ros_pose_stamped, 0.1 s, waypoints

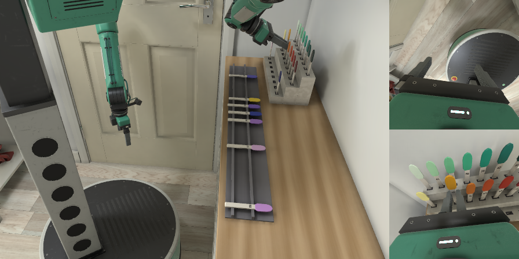R 737 -59 959, 73 -50 -47, -57 -82 0, 11. L 175 253 526, 0 0 -100, -2 -100 0, 110. Camera -77 -839 1412, 39 68 -62, 88 -48 1
right_pose: {position: {x: 0.7373, y: -0.0588, z: 0.9594}, orientation: {x: 0.819, y: -0.255, z: 0.491, w: 0.152}}
right_gripper: {position: 0.0109}
left_pose: {position: {x: 0.1750, y: 0.2532, z: 0.5257}, orientation: {x: 1.000, y: -0.008, z: 0.001, w: 0.001}}
left_gripper: {position: 0.1100}

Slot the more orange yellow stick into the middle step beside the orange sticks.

right_pose: {position: {x: 0.7370, y: -0.0598, z: 0.9594}, orientation: {x: 0.821, y: -0.255, z: 0.487, w: 0.153}}
right_gripper: {position: 0.0079}
left_pose: {position: {x: 0.1747, y: 0.2523, z: 0.5258}, orientation: {x: 1.000, y: 0.000, z: 0.001, w: 0.000}}
